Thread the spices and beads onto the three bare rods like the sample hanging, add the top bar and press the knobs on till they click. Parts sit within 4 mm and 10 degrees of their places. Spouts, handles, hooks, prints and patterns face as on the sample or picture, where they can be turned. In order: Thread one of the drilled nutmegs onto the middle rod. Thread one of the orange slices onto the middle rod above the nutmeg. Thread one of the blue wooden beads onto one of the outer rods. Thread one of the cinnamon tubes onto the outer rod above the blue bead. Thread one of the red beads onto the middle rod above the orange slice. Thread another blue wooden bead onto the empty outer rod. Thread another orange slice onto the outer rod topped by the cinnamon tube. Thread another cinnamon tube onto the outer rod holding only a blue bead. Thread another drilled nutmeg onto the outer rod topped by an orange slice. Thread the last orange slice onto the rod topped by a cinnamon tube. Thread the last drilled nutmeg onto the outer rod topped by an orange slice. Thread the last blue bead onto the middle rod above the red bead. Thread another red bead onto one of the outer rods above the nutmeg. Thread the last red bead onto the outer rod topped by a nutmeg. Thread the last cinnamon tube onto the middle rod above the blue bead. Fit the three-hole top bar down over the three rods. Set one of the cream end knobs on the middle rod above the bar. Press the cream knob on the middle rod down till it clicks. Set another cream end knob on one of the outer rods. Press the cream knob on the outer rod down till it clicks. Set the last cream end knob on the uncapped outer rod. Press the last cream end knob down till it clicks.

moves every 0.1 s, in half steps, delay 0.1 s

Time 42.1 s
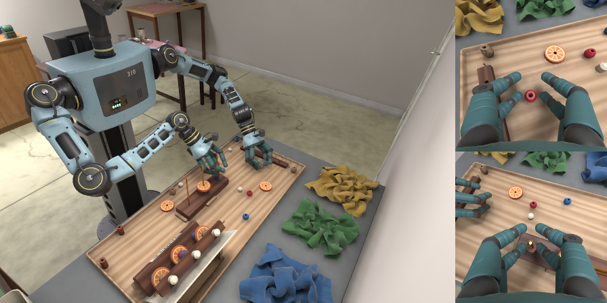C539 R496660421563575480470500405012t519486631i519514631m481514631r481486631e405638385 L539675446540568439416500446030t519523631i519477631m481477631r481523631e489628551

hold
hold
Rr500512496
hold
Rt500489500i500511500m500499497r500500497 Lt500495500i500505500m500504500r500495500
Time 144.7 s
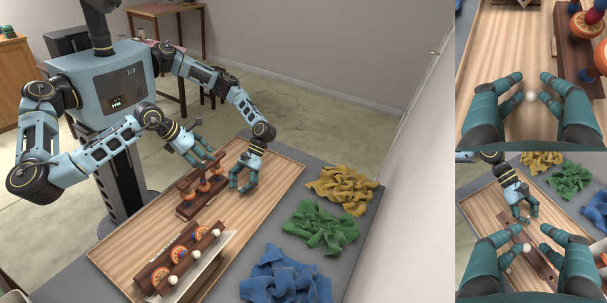C539 R486633404564575515522500402027t519479631i519522631m481521631r481478631e386616361 L513675414460575447420500560026t519521632i519479631m481480631r481521631e501621510

R500520487
R499522494
R499526494
R499528492r500501501
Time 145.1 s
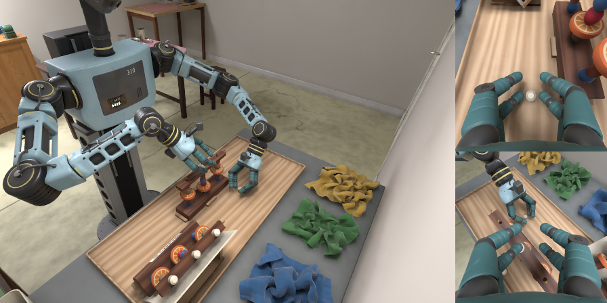C539 R486634403565574515522500402027t519479631i519522631m481521631r481478630e385617361 L513675414460575447420500560026t519521632i519479631m481480631r481521631e500621510

R499528492
R499528492r500501502
hold
R498518496
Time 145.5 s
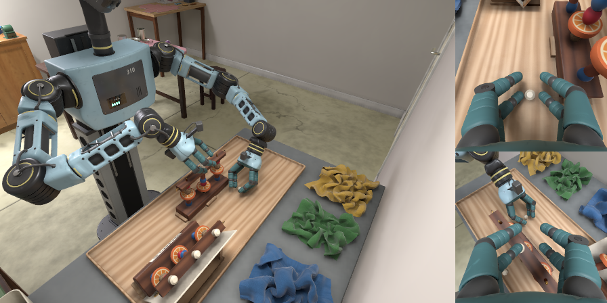C539 R486635402565574516522502402027t519479631i519522631m481521631r481477630e385617361 L513675414460575447420500560026t519521632i519479631m481480631r481521631e500621510

R497508500r500502503
R496498505
R496490512
R494492524r500502501
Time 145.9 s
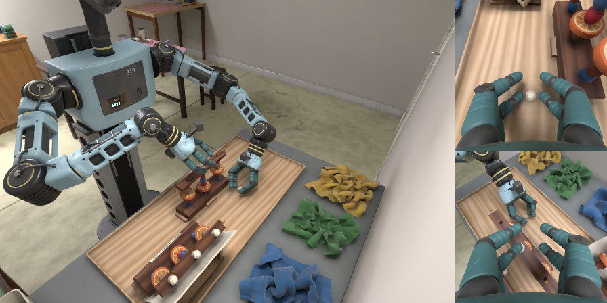C539 R486634402564575515522502402027t519479631i519522631m481521631r481478632e385617362 L513675413460575447420500560026t519521632i519479631m481480631r481521631e500621510

R491496534e512492501
R491512531r500500499
R492526519
R495526509r500499499
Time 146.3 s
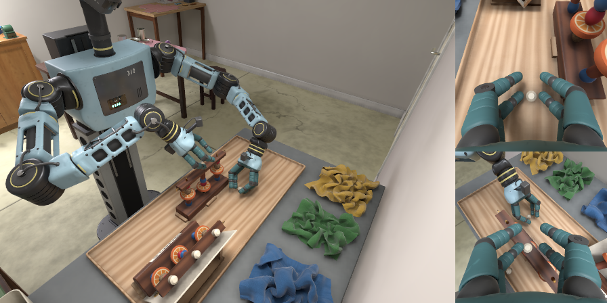C539 R485636408565575514522500402027t519479631i519522631m481521631r481479632e386617362 L513675414460575447420500560026t519521632i519479631m481480631r481521631e501621510

R498518503r500499499
hold
hold
hold
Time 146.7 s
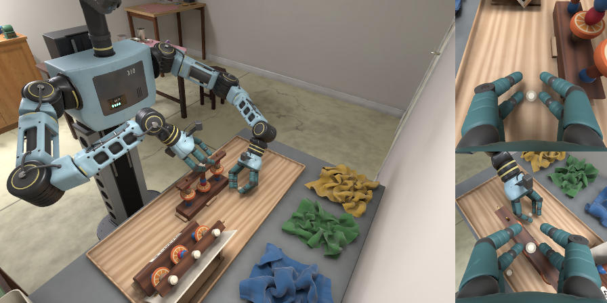C539 R485638408565575515522500402027t519479631i519522631m481521631r481479631e386618362 L513675414460575447420500560026t519521632i519479631m481480631r481521631e501621510

Rt500504500i500495500m500495500r500505500
hold
Rt500504500i500495500m500495500
R496500502t500504500i500495500m500496500r500505500
Rt500501500i500497499m500497499r500503499
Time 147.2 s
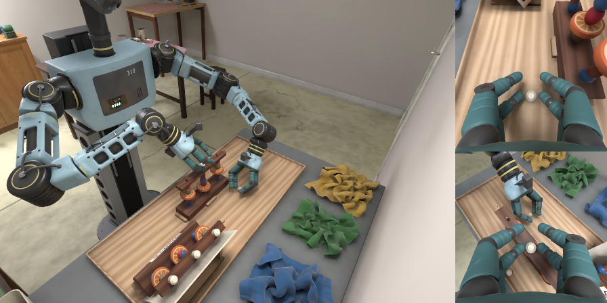C539 R485638408565575515522500402018t519483631i519517631m481517631r481483631e386618362 L513675414460575447420500560026t519521632i519479631m481480631r481521631e501621510

Rm500497499
R499496502
R499490502
R497486500
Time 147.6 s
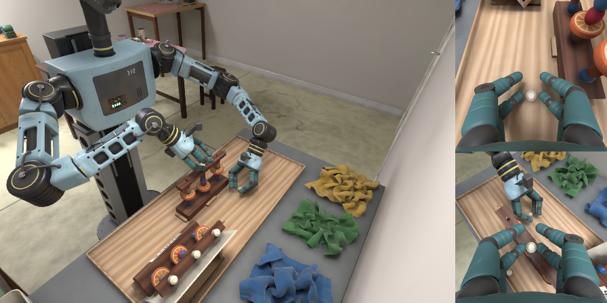C539 R485638408565575515522500402015t519484631i519514630m481516631r481484631e386618362 L513675414460575447420500560026t519521632i519479631m481480631r481521631e501621510

R497486500
Rt500501500i500499500r500502500
R499496502
hold
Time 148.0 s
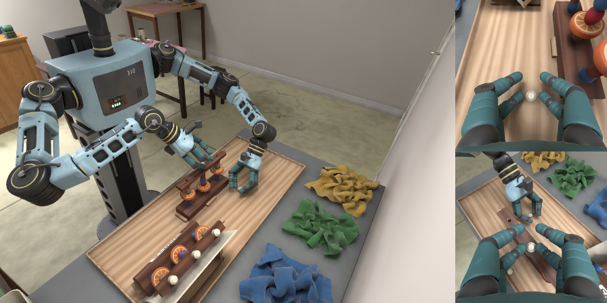C539 R485636408565575515522500402013t519484631i519514630m481514630r481486630e386617362 L513675414460575447420500560026t519521632i519479631m481480631r481521631e501621510

Rm500499500
Rt500501500r500501500
Rt500500501i500502501m500501501r500499501 Lt500494500i500505500m500506500r500494500
Rt500498501i500504501m500504501r500497501
Rt500495501i500507501m500507501r500494501 Lt500494500i500505500
R499496502t500493499i500508500m500508500r500492500 Lt500497499i500504499m500504499r500496499
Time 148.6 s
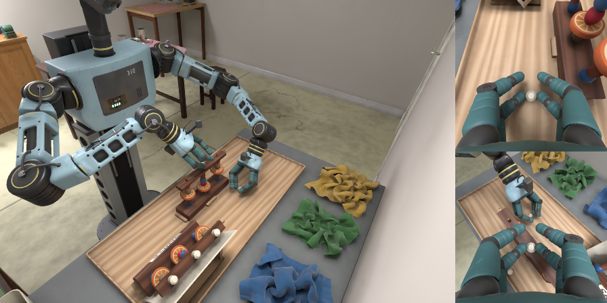C539 R485636408565575515522500402017t519483632i519516631m481516631r481484631e386617362 L513675414460575447420500560016t519515632i519483631m481484631r481516631e501621510

R499492502t500495499i500506500 Lt500497498i500505498m500505498r500495498
R497486500m500504500 Lt500499500i500502500m500502500r500498500
R494480501t500499500 Lm500502500r500498500
R482478501500504500500 Lt500501501r500497500
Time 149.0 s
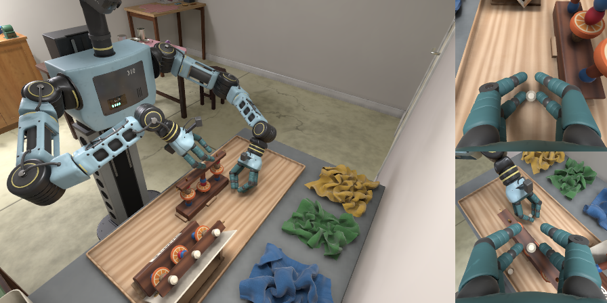C539 R484634408565575515522500402028t519478631i519522631m481522631r481478631e387616362 L513675414460575447420500560011t519513631i519486631m481484632r481516632e501621510

R466482501499508502500 L496496502m500503499
R454494504499518504500 L496488502
R447508512499526507500 L497472500m500504499r500496499
R450522519500534510500 L499446502e511472506
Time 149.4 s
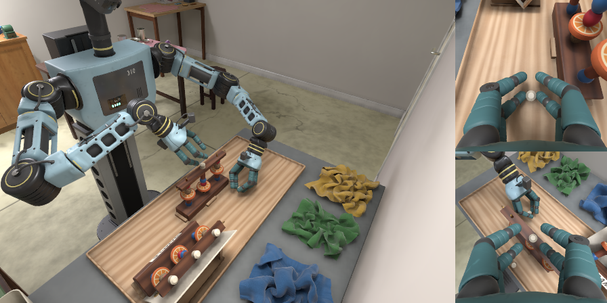C539 R477632408564576508512500401028t519478631i519522631m481522631r481478631e384615361 L513673414460575447420500560012t519514631i519486631m481484632r481516632e501620511

R454530523500538510500 L499420502r500496498
R462538526500540510500 L496398502r500495498
R466544527501542511500 L492386504m500505498
R468550528501542511500 L479380507
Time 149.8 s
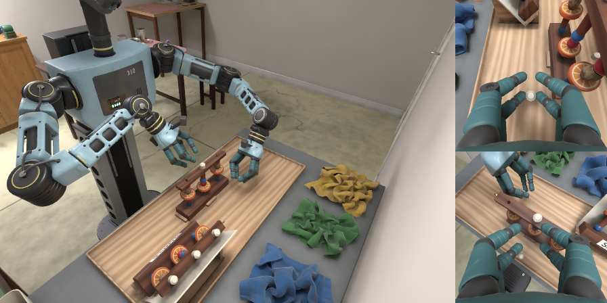C539 R470639412559580493487500401028t519478631i519522631m481522631r481478631e388618363 L513656414460575447420500560012t519514631i519486631m481484632r481515631e503613513

R471554528501542511500e539526525 L466382511
R472564529503540510500e535528527 L444392517r500495498
R475572526503538510500 L429406523m500506498
R479578524504534508500 L419434526
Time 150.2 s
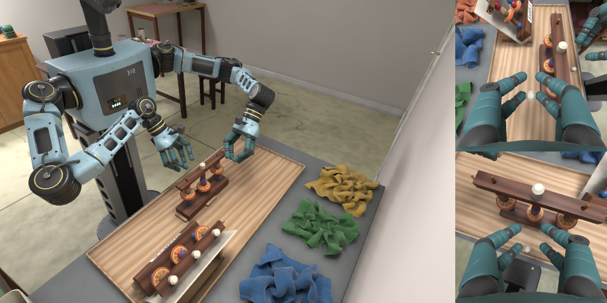C539 R465651417550584480462500407028t519478631i519522631m481522631r481478631e394624368 L504636416461575447420500560012t519514631i519486631m481485631r481515631e505606519

R482576519502526507500 L420462524e501486531
R490564513502516504500 L438490518r500494498e500492523
R492548507500510503500e493528515 L460510512m500507498
R496530502e490526513 L479518507
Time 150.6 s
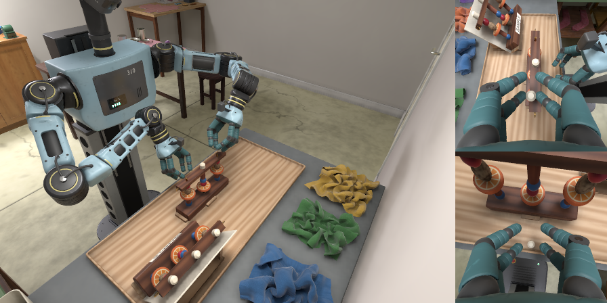C539 R463663419545586474450500413028t519478631i519522631m481522631r481478631e395630372 L493632420460575447420500560012t519514631i519486631m481485631r481515631e505604524

R497516500e490522510 L490514503
L494506501500502500500
R497502500 Lm500507497r500493498
hold
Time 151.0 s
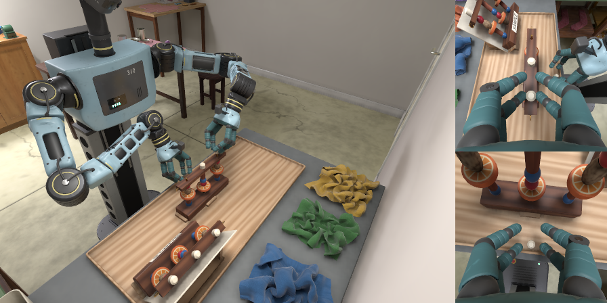C539 R462666419544586474450500414028t519478631i519522631m481522631r481478631e394633374 L492634420460575447420500561012t519514631i519486631m481485631r481515631e505605524

Lm500508497
hold
hold
R500510500i500499500m500498500r500501500 L499502502r500492498
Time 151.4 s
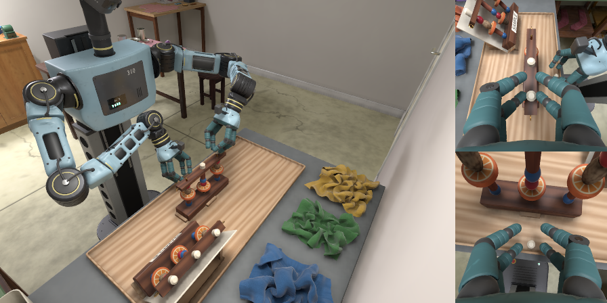C539 R462666419544586474450500414028t519478631i519522631m481522631r481478631e394633374 L492634420460575447421500561012t519514631i519486631m481485631r481515631e505605524

R500522500t500503500i500495499m500494499r500505499e488518506 L499506502r500492497
R500532500t500499500i500499500m500499500r500501500e479532514 L499508502r500491497
R497536500t500503500i500495499m500495499r500505499e475538519 L497508500
R497534500t500501500i500501500m500502500r500499500e476532517 L497510500
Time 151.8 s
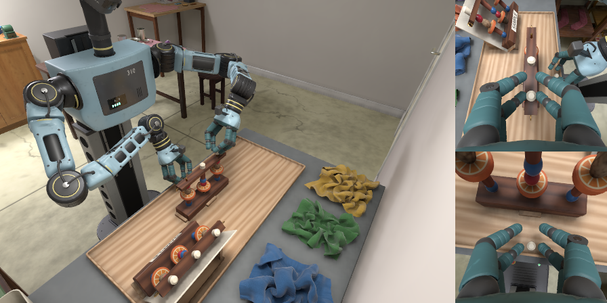C539 R463671419544586474450500414025t519478631i519520631m481519631r481480631e391638376 L492635420460575447421500561012t519514631i519486631m481485631r481515631e505605525

R497526500t500501500e480526512 L497510500
R497518500e486520512 L497510500r500491497
R499510502m500501500e490516510 L497510500m500508498
R499504502e492510507
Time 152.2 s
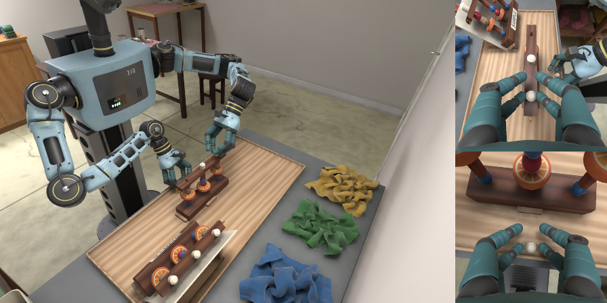C539 R463675419544586474450500414025t519480631i519521631m481521631r481479631e388642378 L492637420460575447421500561012t519514631i519486631m481485631r481515631e505606525

Lm500509497r500490496
R497500500
hold
hold
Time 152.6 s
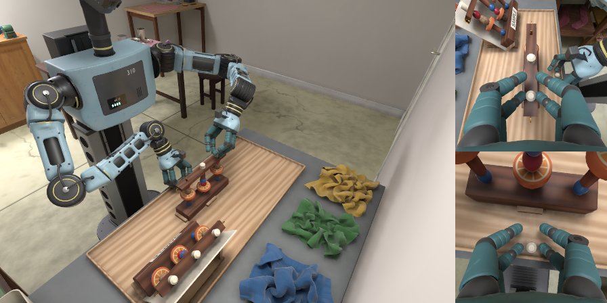C539 R463675419544586474450500414025t519480631i519521631m481521631r481479631e387643379 L492638420460575447421500561012t519514631i519486631m481485632r481514631e505606525

hold
Lt500506500i500494500m500504497r500496497
Lt500508500i500492500m500501497r500500497
Li500493500m500500497r500501498
Lm500499498r500502499
Lt500501500m500498499
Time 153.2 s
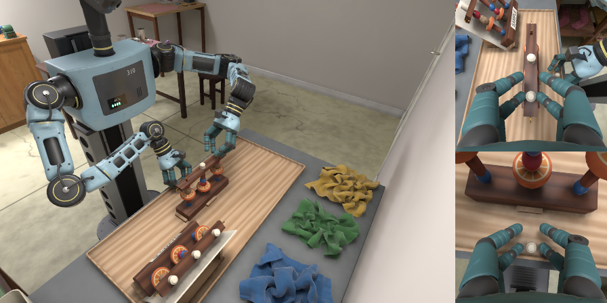C539 R463675419544586474450500414025t519480631i519521631m481521631r481479631e387643379 L492638420460575447421500561026t519521631i519479631m481484630r481516629e505606525

Lm500498500r500502500
Lm500496501r500504501
Lm500496502
Lr500504502
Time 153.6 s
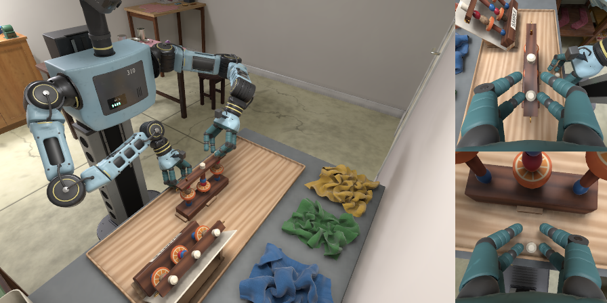C539 R463675419544586474450500414025t519480631i519521631m481521631r481479631e387643379 L492638420460575447421500561027t519522631i519479631m481481629r481519630e505606525

L497498500r500502501
L497496500
L497494500
L497488500
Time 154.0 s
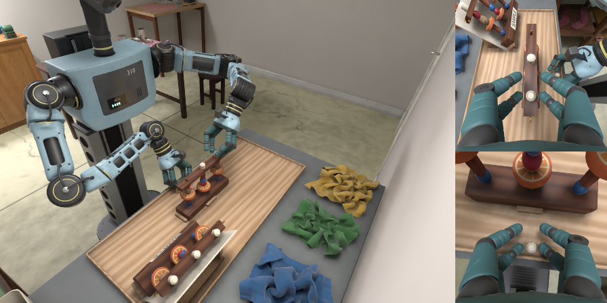C539 R463675419544586474450500414025t519480631i519521631m481521631r481479631e387643379 L492637420460575447421500561027t519522631i519479631m481479631r481521631e505606525

L497480500
L498474499
L505476494
L514482488
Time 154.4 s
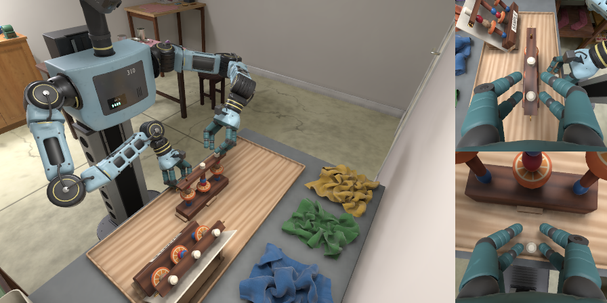C539 R463675419544586474450500414025t519480631i519521631m481521631r481479631e387643379 L492634420460575447421500561027t519522631i519479631m481479631r481521631e505605524

L521494483
L521506483
L514516488
L508522493
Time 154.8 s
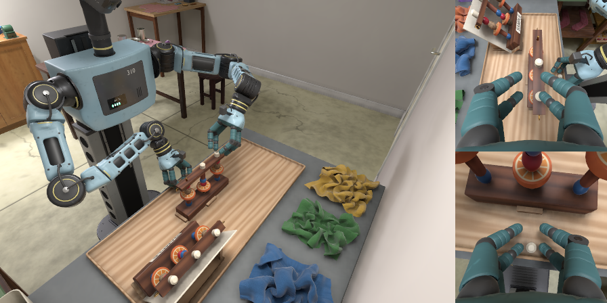C539 R463675419544586474450500414025t519480631i519521631m481521631r481479631e387643379 L496634417459575447421500561027t519522631i519479631m481479631r481522631e505605520

L504522495
L504526495
L506530495
L506530495
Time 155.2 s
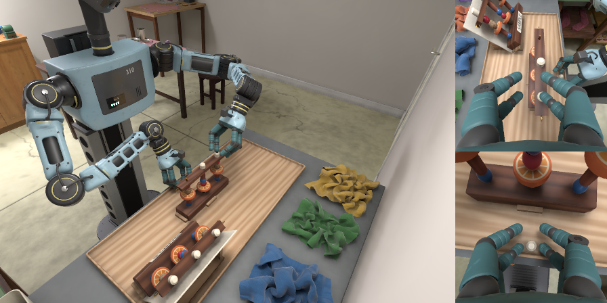C539 R462675420544586474450500414025t519480631i519521631m481521631r481479631e387642379 L496635417459574447421499561027t519522631i519479631m481479631r481523630e505606519

L505530496r500498502
hold
L503520500r500497503
L499510502
L495500504r500497503
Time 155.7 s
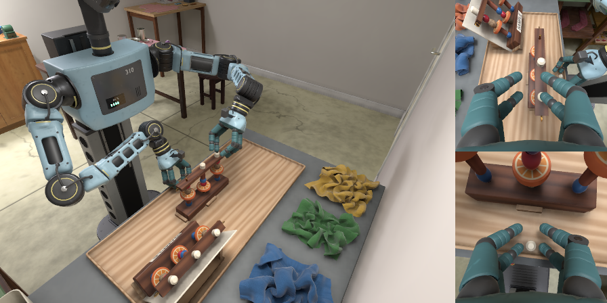C539 R462675420544586474450500414025t519480631i519521631m481521631r481479631e387643379 L496635417459575448421498561027t519522631i519479631m481479631r481523630e505606519

L491492505r500497503
L482494514
L472498519
L472512519r500500499
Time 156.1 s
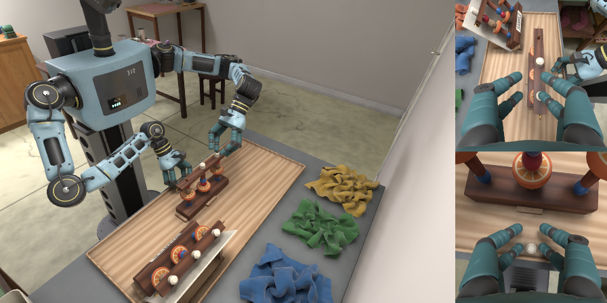C539 R463675419544586474450500414025t519480631i519521631m481521631r481479631e388643379 L495634418459575448420499561027t519522631i519479631m481479631r481520633e505606522

L480524512r500502498
L489526507
L496518502
L497508500
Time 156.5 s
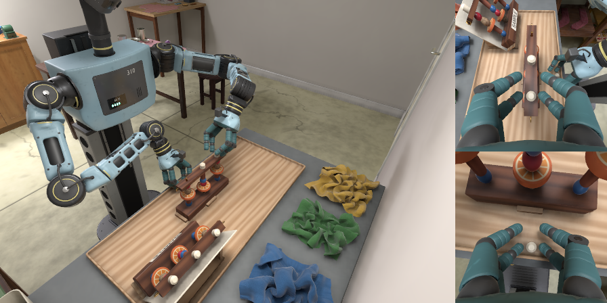C539 R463675419544586474450500414025t519480631i519521631m481521631r481479631e387643379 L492638420460575447421500561027t519522631i519479631m481479631r481521631e505607525

hold
hold
Lt500494500i500505500m500505500r500495500
hold
Lt500494500i500505500r500495500
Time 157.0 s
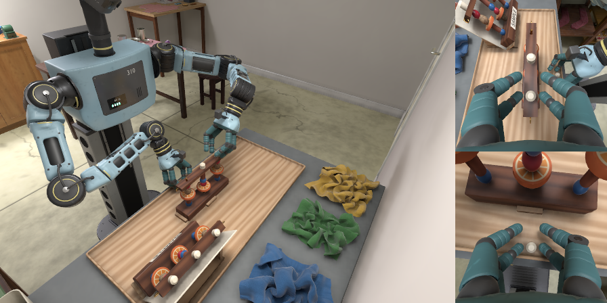C539 R463675419544586474450500414025t519480631i519521631m481521631r481479631e387643379 L492638420460575447421500561023t519519631i519480631m481480631r481520631e505607525

Lt500496500i500505500m500505500r500495500
Lt500498499i500503499m500502499r500497499
Lt500498499i500503499m500502499r500497499
L497496500i500501500m500502500r500498500
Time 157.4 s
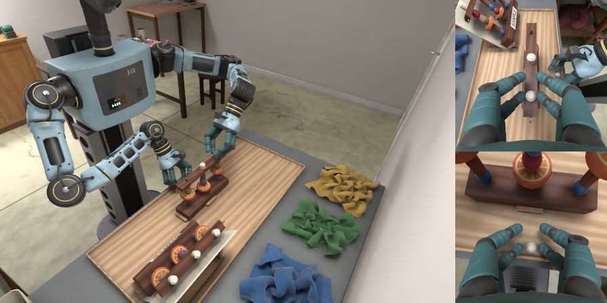C539 R463675419544586474450500414025t519480631i519521631m481521631r481479631e387643379 L492638420460575447421500561012t519514631i519486631m481484631r481516631e505607525

L497492500m500503500r500498500
L497488500
L497486500t500500501m500504500r500497500
hold
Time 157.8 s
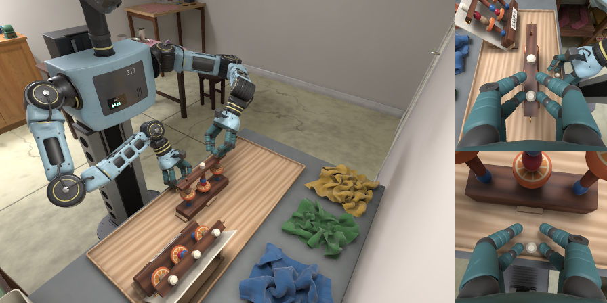C539 R463675419544586474450500414025t519480631i519521631m481521631r481479631e387643379 L492637420460575447421500561012t519514631i519486631m481485631r481515631e505607524

hold
Lr500499500
hold
Lr500500499
Rt500504500i500496500m500495500r500504500 Lt500505499i500495500m500497499r500505499
Lt500517500i500483500m500482500r500520499
R498500499t500505500e494510508 L497498500t500524500i500477500m500471499r500525500
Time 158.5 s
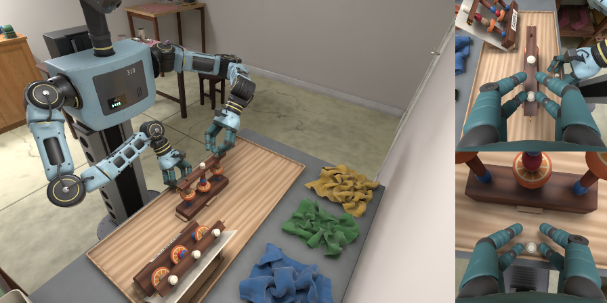C539 R463675419544586474450500414022t519481631i519519631m481519631r481481631e387643379 L492636420460575447421500561016t519516631i519484631m481485631r481515631e505607524

Rt500504500i500496500m500496500r500504500e491516511 L497496500m500477499r500520500
Rt500501500i500499500r500502500 L497492500m500487500
Rt500502499i500496499m500495499r500504499e493514512 L497486500m500497500e501490498
L499480502
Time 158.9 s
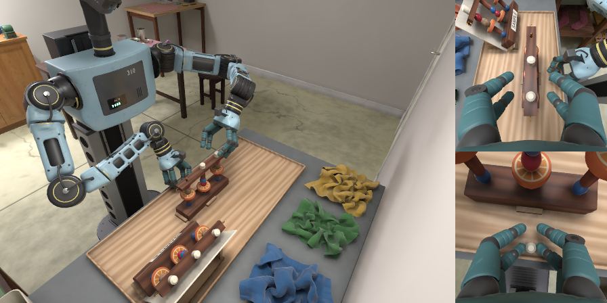C539 R463675419544586474450500414015t519485631i519516631m481515631r481483631e386645381 L492635420460575447421500561058t519538631i519464631m481462631r481537631e505606524

Rt500503499i500496499m500495498r500505498e492514514 L506474505
R497496500r500505499 L517470508i500499500
R497488500 L530470513
R498472499 L539474518
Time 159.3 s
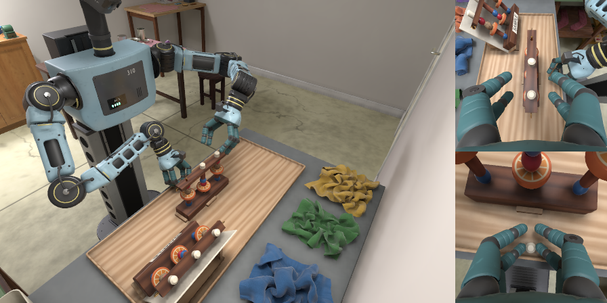C539 R463675419544586474450500414009t519488630i519512630m481514631r481484631e385647382 L494631421460575447421500561059t519538631i519463631m481462631r481538631e505604525

R500446497 L538482517
R502420494500498500500 L530488513
R506400482500496500500 L517494508
R509390472500492500500e539466482 L508496503
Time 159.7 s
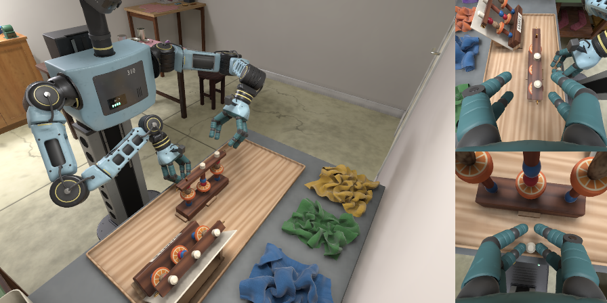C539 R463662418544586475451500413008t519488630i519512630m481514631r481484631e390644382 L501628424459575447421500561060t519538631i519462631m481462631r481538631e505603526

R516386457498490499500e537450468
R519390446498488499500e530446465
R524400433500486500500e518446464
R527412422500482500500e503442457
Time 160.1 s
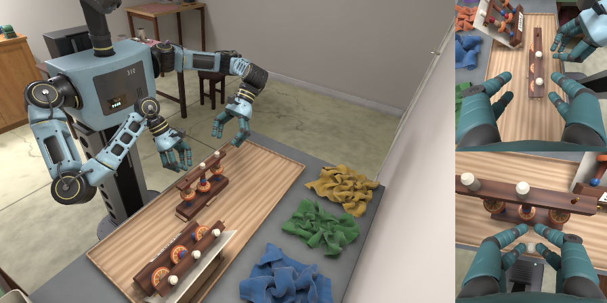C539 R467644410546586478456500410008t519488630i519512630m481514631r481484631e395635376 L501627424460575447421500561060t519538631i519462631m481462631r481538631e505603526

R528432418500482500500e488440450
R527454420500482497500e479452458
R521482438500486497500e475474473
R513502457498490499500
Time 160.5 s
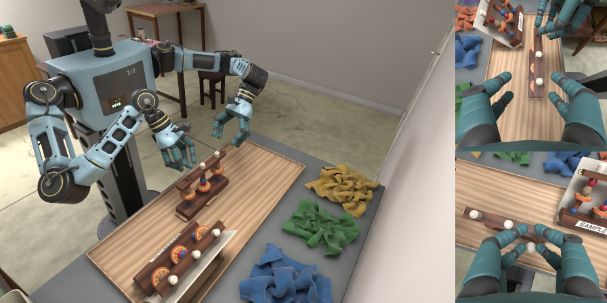C539 R472633396548586483467500406008t519488630i519512630m481514631r481484631e392627369 L501628424460575447421500561060t519538631i519462631m481462631r481538631e505603526

R507512478
R502510491
hold
hold
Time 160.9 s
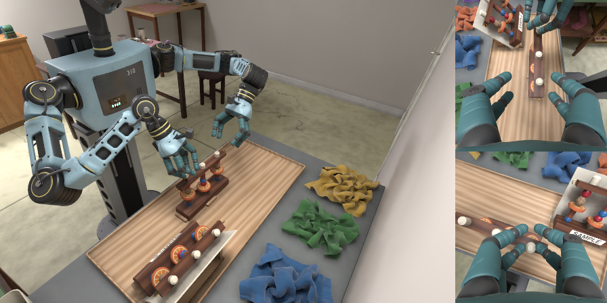C539 R474634392549586484470500405008t519488630i519512630m481514631r481484631e391627368 L501627424460575447421500561060t519538631i519462631m481462631r481538631e505603526

R499500502
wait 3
R497502500
R497504500
R497508500
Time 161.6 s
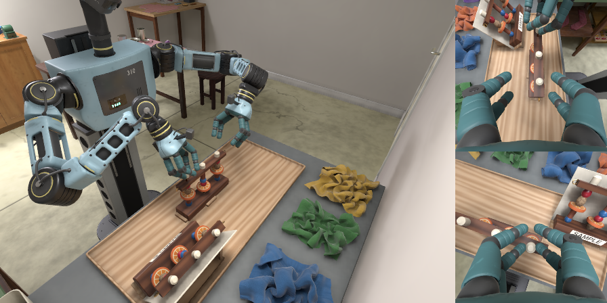C539 R474635392549586484470499405008t519488630i519512630m481514631r481484631e390627368 L501628424460575447421500561060t519538631i519462631m481462631r481538631e505603526

R497510500
R497510500
R497510500
R497510500
